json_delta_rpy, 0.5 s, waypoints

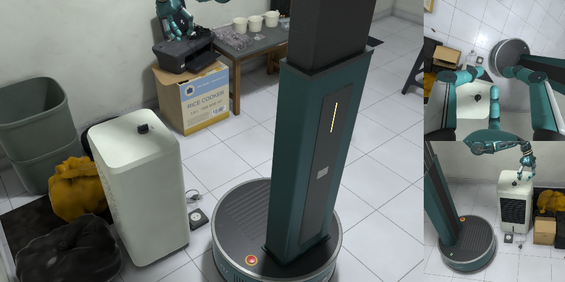R 500 79 913, -23 -28 -93, -97 15 19, 41, tips 0 -31 151, 24 14 150, -24 14 150. Camera -708 746 1525, 65 -42 -64, -57 -82 -4

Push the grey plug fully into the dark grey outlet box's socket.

{"arm": {"position": {"x": 0.2, "y": 3.4, "z": 0.7}, "rotation": {"roll": -1.4, "pitch": -0.1, "yaw": 4.5}, "grip": 0.34, "thumb": {"thumb_x": 0.0, "thumb_y": -2.0, "thumb_z": 1.0}, "index": {"index_x": 4.9, "index_y": 2.8, "index_z": 2.3}, "middle": {"middle_x": -4.9, "middle_y": 2.8, "middle_z": 2.3}}}
